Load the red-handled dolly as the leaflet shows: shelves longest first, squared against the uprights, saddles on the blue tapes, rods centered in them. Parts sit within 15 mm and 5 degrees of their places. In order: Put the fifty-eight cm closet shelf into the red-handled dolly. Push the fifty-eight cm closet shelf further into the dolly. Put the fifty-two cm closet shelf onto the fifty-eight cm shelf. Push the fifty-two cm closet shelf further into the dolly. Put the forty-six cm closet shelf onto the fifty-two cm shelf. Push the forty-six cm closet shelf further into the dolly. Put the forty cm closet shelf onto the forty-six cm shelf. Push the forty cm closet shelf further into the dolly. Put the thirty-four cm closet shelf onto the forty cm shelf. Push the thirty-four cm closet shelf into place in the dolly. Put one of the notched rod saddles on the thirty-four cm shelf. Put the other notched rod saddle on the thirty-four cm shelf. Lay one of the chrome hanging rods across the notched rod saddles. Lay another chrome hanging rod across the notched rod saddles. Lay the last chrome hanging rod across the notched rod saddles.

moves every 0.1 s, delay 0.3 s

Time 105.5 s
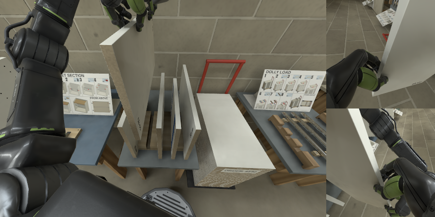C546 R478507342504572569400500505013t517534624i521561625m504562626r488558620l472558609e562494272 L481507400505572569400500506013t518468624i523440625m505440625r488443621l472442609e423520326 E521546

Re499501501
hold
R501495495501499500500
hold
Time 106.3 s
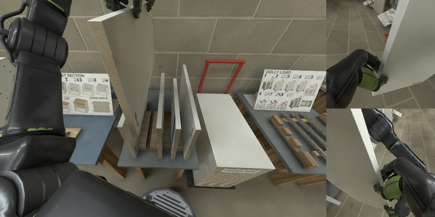C546 R478504342503572569400500504013t517534624i521562625m504562626r488558620l472558609e561493271 L481504399504572569400500506013t518468624i523440625m505439625r488445620l472442609e424518325 E521546

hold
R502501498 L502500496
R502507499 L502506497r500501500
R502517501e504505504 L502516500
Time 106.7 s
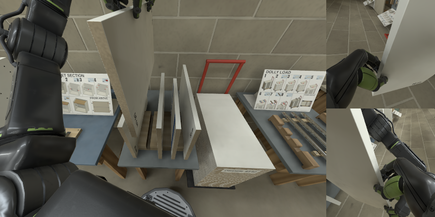C546 R478504342503572569400500504013t517534624i521562625m504562626r488558620l472558609e562493271 L481504399504572569400500506013t517468624i523440625m504439625r488446620l472442609e424518325 E521546

R502526503t497529487e506507505 L501525502
R503534505e507510508 L501533503
R503537506e507511509 L502537504
R503539505500501500500e505511509 L502538504
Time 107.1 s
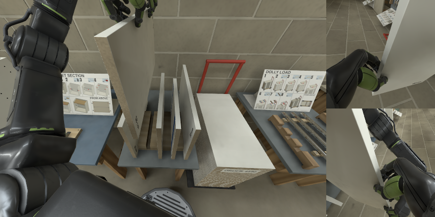C546 R478513343503572570400500504013t517534624i521562625m504562626r488558620l472558609e564494273 L481513400504572569400500506013t517468624i523440625m504439625r488447620l472442609e421524327 E521546

R503539505e503512510 L502539503
R502539505500500500500e502512510 L502539503499500500500
R502538505e500511510 L502539503
R502539505t496528487e498512510 L502538504
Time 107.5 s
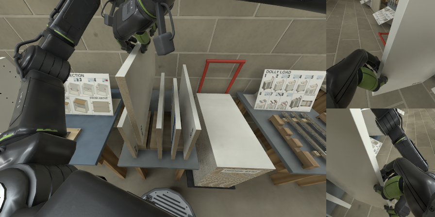C546 R479529346503572569400500505013t517534624i521562625m504562626r488558620l472558609e567497275 L482529403504572569400500506013t517468624i523440625m504439625r488447620l472442609e416532327 E521546

R502539505500500500500e499517513 L502537504
R502535505e502525518 L502533503
R503528504e504529519 L501528502t496471487m500511495r500501500
R502518502e503524514 L502519500
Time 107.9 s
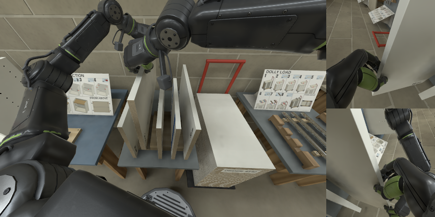C546 R479550350503573569400500504013t517534624i521562625m504562626r488558620l472558609e568504280 L482550407504573568400501506013t517468624i523440625m504439625r488447620l472442609e412543326 E521546

R502509499e501517509 L501509498
R501501497e499509505 L501500496
Re498504503
hold
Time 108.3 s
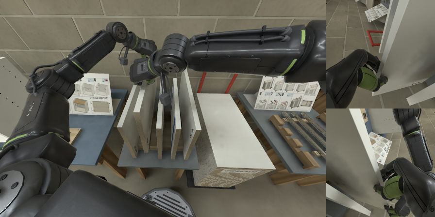C546 R480561352503573568400500504013t517534624i521562625m504562626r488558620l472558609e570513285 L483561409504573568400501506013t517468624i522440625m504439625r488448620l472442609e410548326 E521546

hold
R500497498 L500495496
R500498498t495528487e498508505 L500497496
R500501498e499511506 L500500496
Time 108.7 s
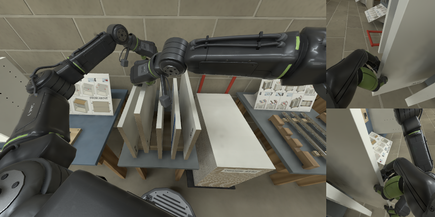C546 R480561352503573569400500504013t517534624i521562625m504562626r488558620l472558609e570514285 L483562409504573568400501506013t517468624i522440625m504439625r488448620l472442609e410548326 E521546

R500503498e499513507 L500503496
R500507498e499517508 L500506496
R500509498e500520508 L500508496
R501511498e500517507 L501510496
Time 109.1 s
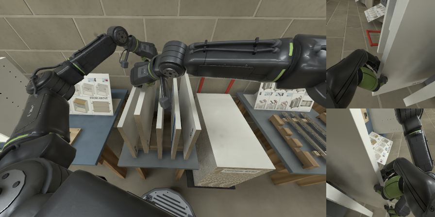C546 R480563352503573568400500504013t517534624i521562625m504562626r488558620l472558609e571516287 L482564409504573568400501506013t517468624i522440625m504439625r488448620l472442609e410549326 E521546

R501510498e499511505 L501509496t495471487r500501500
R501507497e498507503 L501506496
R501504497e497505502 L501503495
R500499497e498502501 L501498495
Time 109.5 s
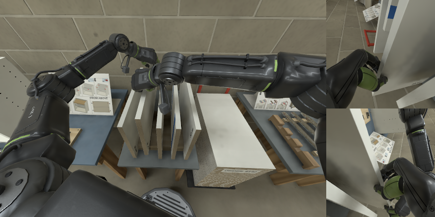C546 R479570352503573568400500504013t517534624i521562625m504562626r488558620l472558609e572524289 L482570410504573568400501506013t517468624i522440625m504439625r488448620l472442609e409551325 E521546

Re497500501 Li497519492r500499500
hold
hold
R501497497 L500496496m501512494r501501500
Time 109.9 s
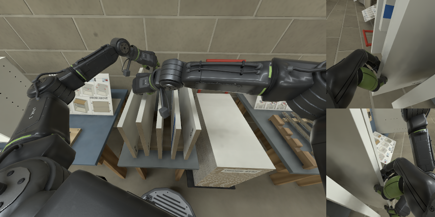C546 R479573352503573569400500504013t516534624i521562625m504562626r488558620l472558609e572526290 L482573409504573568400501506013t516468624i522440625m504439625r488448620l472442609e408553325 E521546

R501500497 L501499496
R501504497 L501504496
R501507498 L501506496
R501508498500500500500t494528487m500487494 L501507497
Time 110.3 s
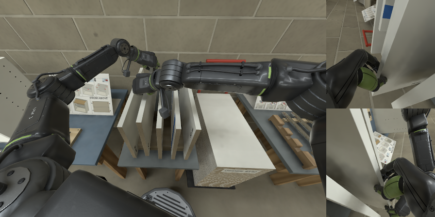C546 R479574352503573568400500504013t516534624i521561625m504562626r488558620l472558609e572526290 L482574409504573569400501506013t515468624i519440625m504439625r488448620l472442609e408553325 E521546

R501508497e499513504 L501506497
R501505497e500515504 L501505496
R501502497e500512503 L501501496
R501498497 L501497496
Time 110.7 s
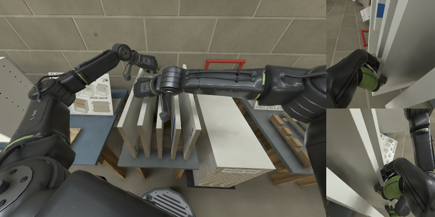C546 R479579352502573568400500504013t516534624i521562625m504562626r488558620l472558609e573531291 L482580409504573569400501506013t515468624i519440625m504439625r488448620l472442609e408555324 E521546

hold
hold
hold
R501500499t497514495i500491497m501493497 L501499497t497485495i501510497m500506497
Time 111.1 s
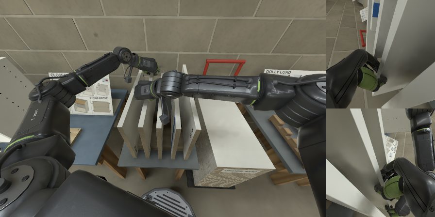C546 R479581352502573568400499504013t515534624i521562625m503562626r488558620l472558609e573534292 L482581410504572569400501506013t515468624i519440625m504439625r488448620l472442609e407556324 E521546

Rt501500500i500499500m500499500 Lt500499500i500501500m500501500r500500501
Rt500498500i500502500m500502500r500502500l500502500 Lt500502500i500498500m500498500r500498500l500498500
Rt499497500i500504500m500504500r500505500l500505500 Lt500504500i499496500m500496500r500496500l500495500
R501500499t498491500i500510500m500509500r500510501l500515500 Lt500509499i500490499m500492499r500482501l499486500
Rt499490500i500511500m500509499r500511501 Lt500509500i501490500m500491500l500486500
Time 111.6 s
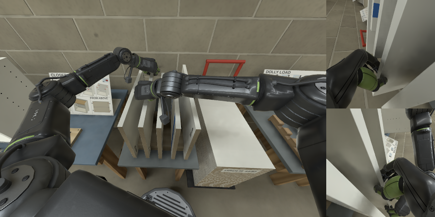C546 R479581353502573569400499504016t517531624i521563625m504563626r488558620l472558609e573534293 L482581410505572569400501506017t515470624i519438626m504438626r488448620l472442609e407556325 E521546

Rt500493500i500506500m500506499r500509501l501509500 Lt500506500i502494500m500494500
Ri499500500m500501500l500504500 Lt500501500r500494500
hold
Ri500499500
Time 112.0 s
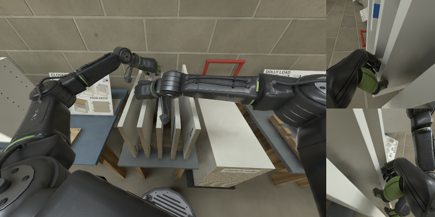C546 R480581353503573569400500504035t515522624i521573625m503572625r488569621l472572609e573534293 L482581410504573569400501506035t515478624i520429625m504429625r488431621l472428609e407556325 E521546

R500500498 L501500499t500500501
R500502498 L501502498
R501506498501500500500 L501504497
R500509497 L500506497
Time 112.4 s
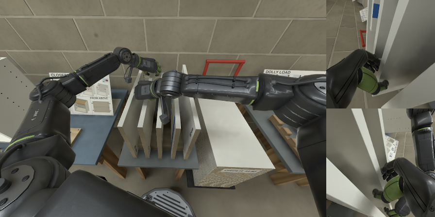C546 R479581353503573568400500504034t515522624i521571625m504571626r488571621l472574610e573534293 L482581410504573569400501506034t515478624i521429625m504429625r488428621l472427609e407556325 E521546

R500508497 L501506497501500500500
R500506498501500500500 L501505498
R501504498 L501502498
L500500498
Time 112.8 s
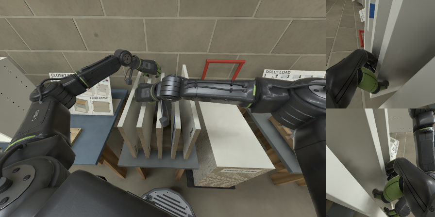C546 R479585352503572569400500504034t515522624i521572625m504571626r488571621l472574610e573537294 L482584409504572569400501506034t515478625i521429625m504429625r488428621l472427609e407557324 E521546

hold
hold
hold
hold
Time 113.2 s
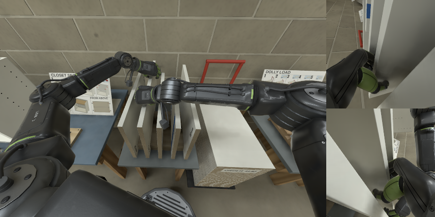C546 R479586352503572570400500504034t515522624i521572625m504571626r488571621l472574610e573538294 L482585409504572569400501506034t515478625i521429625m504429625r488428621l472427609e406558324 E521546

L501499499
L501499501
R501499499
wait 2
Ri500499500m500498500l500499500 Lt500497500i500501500m500501500r500501500l500501500
Rt500504501i500495500m500494500r500496501l500496500 Lt500494500i500505500m500505500r500504500l500505500
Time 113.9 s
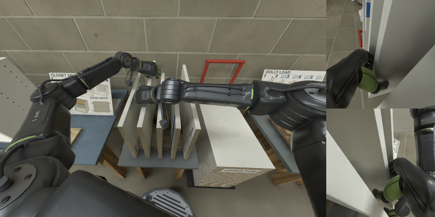C546 R479586352503572570400500504034t515522624i521572625m504571626r488571621l472574610e573538294 L482586410504572569400501506034t515478625i521429625m504429625r488428621l472427609e407558325 E521546

Lt500494500m500505500
Rt500504500i500495500m500494500r500496500l500495500 Lt500494500i500505500m500505500r500504500l500505500
Rt500505500i500495500m500499500r500494500l500495500 Lt500499500i500505500m500505500r500504500l500505500
Rt500506500i500495500r500494500l500495500 Li501505500m500505500r500504500l500506500
Ri500495500l500494500 Li501505500m500506500r500504500l500506500
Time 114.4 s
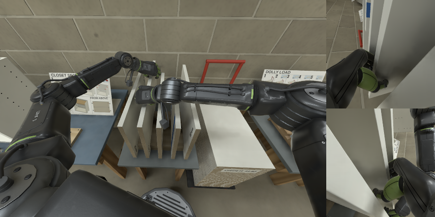C546 R479586352503572570400500504028t515524625i521568625m504567626r488569622l472571610e573538294 L482586410504572569400501506026t515474625i521432625m504433626r488431621l472430609e407558325 E521546

Rt499505500i500499500r500499500l500494500 Li500506500m500506500r500504500l500506500
Rt499505500i500501500l500494500 Li500506500m500500499r500504500l500506500
Rt500506500l501494500 L500499499i500506499m500499499r500504500l500506500
Rt500502499i500497499m501498499r500498499l501499500 Lt500489497i500504498m500503498r500508500
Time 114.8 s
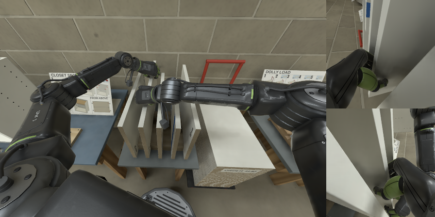C546 R479586352503572570400500504019t516531625i521563626m503566626r488563622l472564610e573538294 L482586410504572569400501506019t515473625i521439626m504439626r488437621l472438609e407558325 E521546

Rt501513495i499489497m501495498r500496498 Lt502476492i499509496m500507498
Rt503525489i499482494m501491497r500494498 Lt503465486i499515493m500510496r500506499
Rt504532485i499479493m500490497r500494498 Lt504466486i499517493m500509497r500506497
Rm500492497 Lr501507497
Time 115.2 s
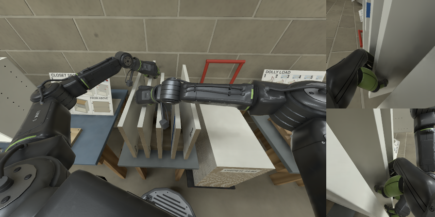C546 R479586352503572570400500504016t515534625i521565626m504566626r488565622l473559610e573538294 L482586410504572569400501506016t515472624i521442625m504441625r488442622l472444609e407558325 E521546

Rm500492497 L500498499500500500500
Ri498480492 Lm501509496
R502498499r501494498 L501498499
R502496499 L501497499
R501493499 L501493499
R501488499 L500488499
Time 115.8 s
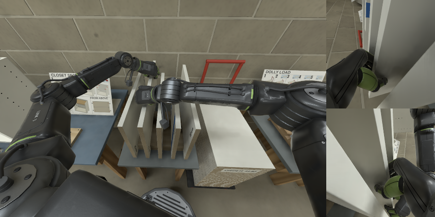C546 R479586352502572569400500504013t515535624i521563626m504564625r487564622l473560610e573538294 L482586410505572569400500506013t516470624i522442625m504442625r488442622l472445609e407558325 E521546

R501480498 L500481498
R501472497 L501471497
R500466495 L501465495e502485503
R501461495e497479496 L501460495
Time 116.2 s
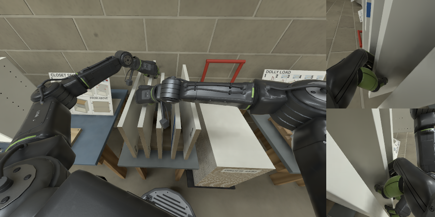C546 R480585352503573569400501504013t516535624i521563626m504564625r488563622l473560610e573536292 L482585409504573568400500506013t516470624i523442625m504441625r488442622l472445609e407557324 E521546

R500464496e496480496 L501464496
R500471497e497486497 L501471497
R501485497e497495499 L501485497
R500490498e498497500
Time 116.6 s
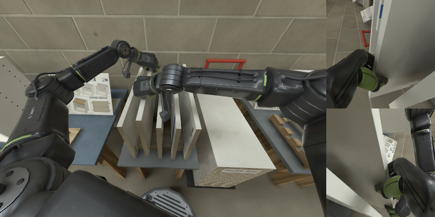C546 R480572352503572569400500504013t516535624i521563626m504564625r488563622l473560610e573528290 L482572409504572569400500506013t517470624i523442625m504441625r488442622l472445609e408550325 E521546

Re498500501 L501494497t501468486m500510495r500507497
hold
hold
hold
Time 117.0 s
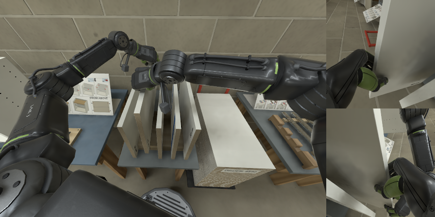C546 R480567352503572569400500504013t516535624i521563626m504564625r488563622l473560610e573526290 L482567409504572569400500506013t517470624i523442625m504442625r488442622l472445609e409549325 E521546

R501495497501501501500
R501495496 L500494496r501508496
R501495496
hold
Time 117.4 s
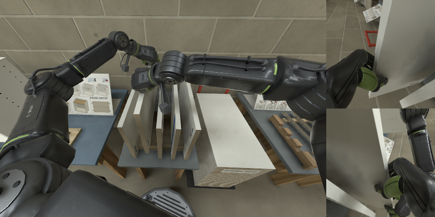C546 R480567352503572569400500504013t516535624i521563626m504564625r488564622l473560610e573526290 L482567409504572569400500506013t516470624i523442625m504442625r487442622l472445609e409549325 E521546

hold
R501494497
R501490496t502531486 L501490496
R500484494 L501483495
R500473492 L501472493
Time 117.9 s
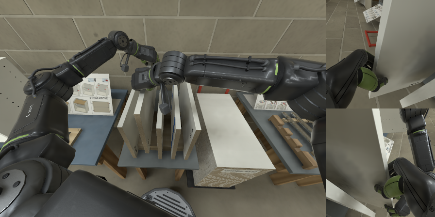C546 R480567352503572569400500504013t516535624i521563626m504564625r488564622l473560610e573526290 L482567409504572569400500506013t516470624i523442625m504442625r487442622l472445609e408549325 E521546

R500463491 L501463491
R501454490e496480493 L500454489
R501450489e495479492 L501449489
R500448489e493480492 L501448489
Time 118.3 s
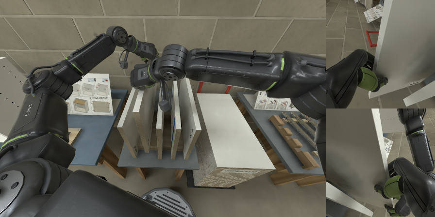C546 R480560350503572569400500504013t515535624i521563626m504564625r488564622l473560610e573522288 L482560408504572569400500506013t516470624i523442625m504442625r487442622l472445609e409546325 E521546

R500449489e492481492 L501448489t500468486
R500449489e491481492 L500448489
R500448489e490480491 L500447489
R500448489e488473485 L500448489
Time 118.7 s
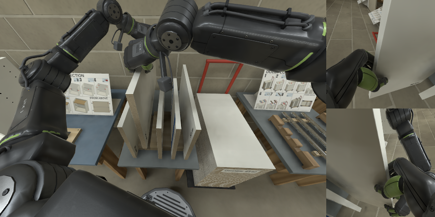C546 R479540347503572569400500505013t515535624i521563626m504564625r488564622l473560610e571512284 L482540405504572569400500506013t516470624i523442625m504442625r487442622l472445609e413537326 E521546

R501449489e486468479 L501448489
R501454489e486470478 L501453489
R501460490e486476482 L501459490
R501470493e488484488 L500470493
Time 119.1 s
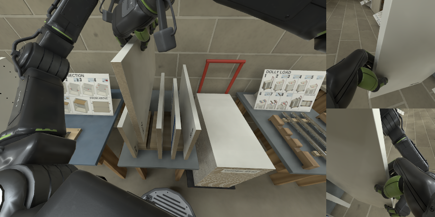C546 R479520344503572569400500505013t515535624i521563626m504564625r488564622l473560610e567501278 L482519401505573569400500506013t516470624i523442625m504442625r487442622l472445609e420526326 E521546

R500480495500500501500e491491493 L501480495
R501489496e495496497 L501489497
Re497499499
hold
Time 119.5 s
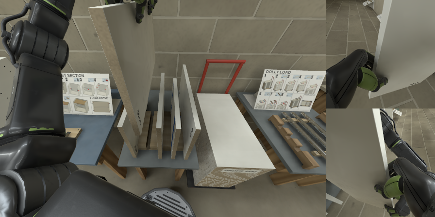C546 R479506342503572569400500505013t515535624i521563626m504564625r488564622l473560610e563494273 L482506399505573569400500506013t516470624i523442625m504442625r487442622l472445609e424519326 E521546

hold
hold
B501497500
B502492500
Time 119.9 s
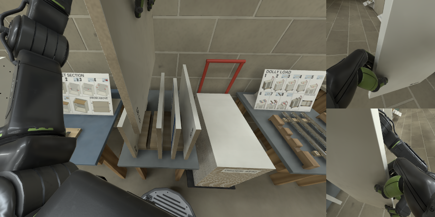C546 R479505342503572569400500505013t515535624i521563626m504564625r488564622l473560610e562493271 L482504399504573569400500506013t516470624i523442625m504442625r487442622l472445609e426517325 E521546

B504486500
L505495496501500500500 B506480500
B508474500
Lt499468487m501511495 B509469500
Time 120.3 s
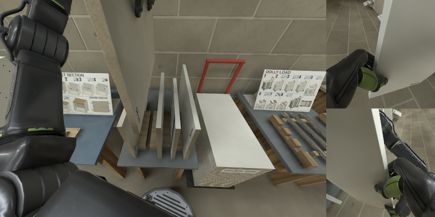C546 R480504342503572569400500505013t515535624i521563626m504564625r488564622l473560610e565493271 L482504399505573569400500506013t516470624i523442625m504442625r487442622l472445609e428517325 E521546

B510464500
R500496496 L500496496 B512459501
B514454501
B515450500
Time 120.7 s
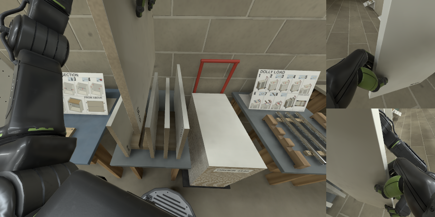C546 R480504342503572569400500505013t515535624i521563626m504564625r488564622l473560610e566493271 L483504399505572569400500507013t516470624i523442625m504442625r487442622l472445609e428517325 E521546

B516446500
B517443500
B517440501
B518437501
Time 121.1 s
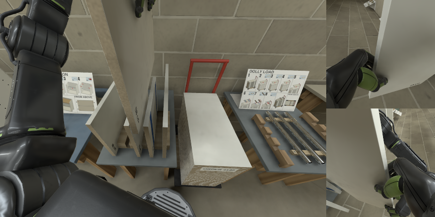C546 R480504342503572569400500505013t515535624i521563626m504564625r488563622l473560610e567493271 L482504399505572569400500506013t516470624i523442625m504442625r487442622l472445609e430517325 E521546

B519434501
B520432500
B520431500
B521430500
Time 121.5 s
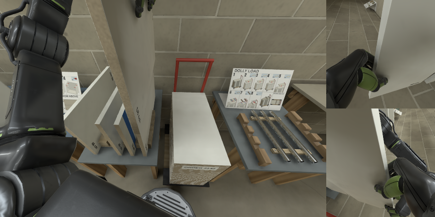C546 R480504342503572569400500505013t515535624i521563626m504564625r488564622l473560610e563493271 L482504399505572569400500506013t516470624i523442625m504442625r487442622l472445609e426518325 E521546

Lr502509496 B521429500
B521429501
B520431501
Lr500507496 B520432500
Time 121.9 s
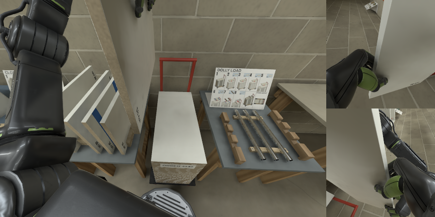C546 R479504342503572569400500505013t515535624i521563626m504564625r488564622l473560610e567493271 L482504399505572569400500506013t516470624i523442625m504442625r487442622l472445609e430518325 E521546

B520433500
B519434501
B518437501
B518440500
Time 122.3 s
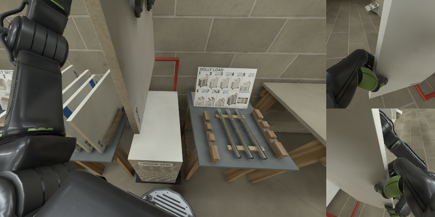C546 R479504342503572569400500505013t515535624i521563626m504564625r488564622l473560610e562493271 L482504399505572569400500506013t516470624i523442625m504442625r489442621l472445609e425518325 E521546

B517443500
B515447501
B514451501
B513456500
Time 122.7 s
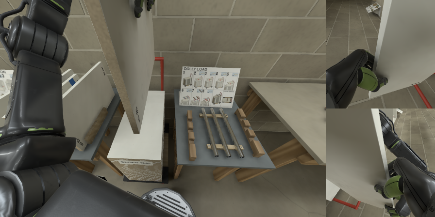C546 R479504342503572569400500505013t515535624i521563626m504564625r488564622l473560610e565493271 L482504399504572569400500506013t516470624i523442625m504442625r488442621l472445609e428518325 E521546

B512460500
B511465500
B509470500
B507476500
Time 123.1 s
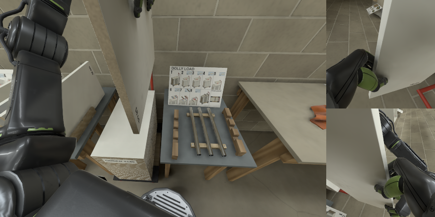C546 R479504342503572569400500505013t515535624i521563626m504564625r488564622l473560610e563493271 L481504399504572569400500506013t516470624i523442625m504442625r488442621l472445609e427518325 E521546

B505482500
B504487500
B502493501
Li497517493m501511494r501506497
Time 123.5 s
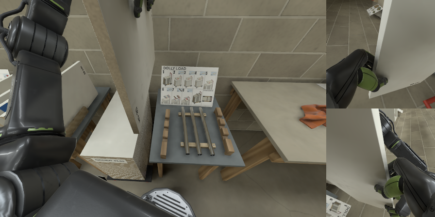C546 R479504342503572569400500505013t515535624i521563626m504564625r488564622l473560610e562493271 L481504399504572569400500506013t516470624i523442625m504442625r488442621l472445609e425518325 E521546

hold
hold
Li499515494
hold
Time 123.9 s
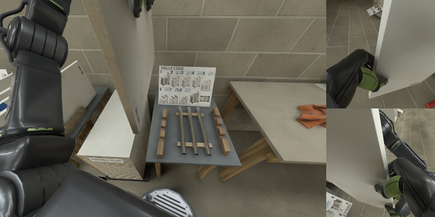C546 R479504342503572569400500505013t515535624i521563626m504564625r488564622l473560610e561493271 L481504399504572569400500506013t516470624i522442625m505442625r488442621l472445609e424518325 E521546

hold
hold
hold
hold
